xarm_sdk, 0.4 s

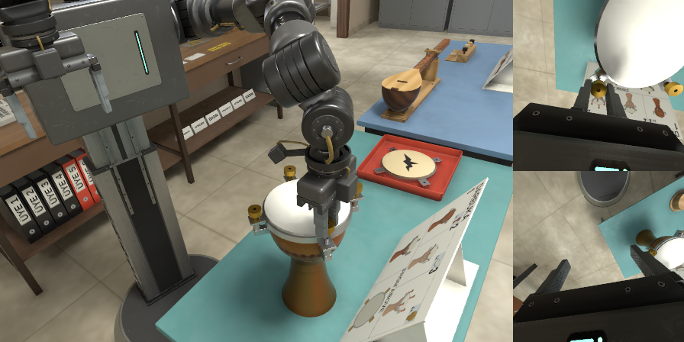R 360 -143 545, 0 0 -100, 0 100 0, 110. L 663 142 331, 0 1 -100, -24 97 1, 26. Base. Camera 989 -205 780, -69 45 -57, 60 79 -10
right.set_servo_cartesian([360.1, -143.4, 544.7, 179.9, 0.1, 180.0])
right.set_gripper_position(850)
left.set_servo_cartesian([663.3, 142.2, 330.6, 179.7, 0.2, -165.9])
left.set_gripper_position(201)
base.move(0.0, 0.0, 0.0)

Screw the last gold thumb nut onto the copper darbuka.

right.set_servo_cartesian([360.0, -142.9, 544.8, 179.9, 0.1, 180.0])
left.set_servo_cartesian([663.4, 142.4, 319.7, 179.8, 0.2, -165.9])
left.set_gripper_position(157)
